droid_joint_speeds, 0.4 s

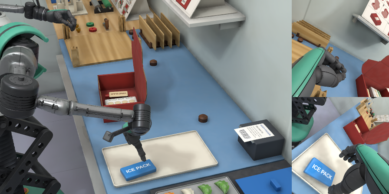R joints 86 123 -95 94 136 -77 -120, 231 -571 105, 21 -6 -98, 25 97 0, 79, tips 15 -1 125, 21 94 125, 4 93 125, -12 94 122, -28 95 107. L joints -6 84 -1 115 164 -26 -16, 481 211 213, 1 -95 -31, -100 1 -7, 0, tips 15 -41 124, 21 -51 126, 4 -49 125, -13 -51 122, -28 -53 109. Torso joints 225. Base. Camera -424 -1422 975, 54 66 -53, 77 -64 -1

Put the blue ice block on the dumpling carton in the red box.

[0.02, -0.06, -0.12, -0.06, 0.01, 0.07, -0.07, 0.26, 0.000, 0.007, 0.000, 0.000, -0.013, 0.000, 0.000, -0.013, 0.000, 0.000, -0.009, 0.000, 0.000, -0.010, 0.005, 0.02, 0.00, -0.02, 0.00, 0.00, 0.00, 0.00, 1.00, 0.000, 0.000, 0.000, 0.000, 0.000, 0.000, 0.000, 0.000, 0.000, 0.000, 0.000, 0.000, 0.000, 0.000, 0.000, 0.000, 0.000, 0.000, 0.000]
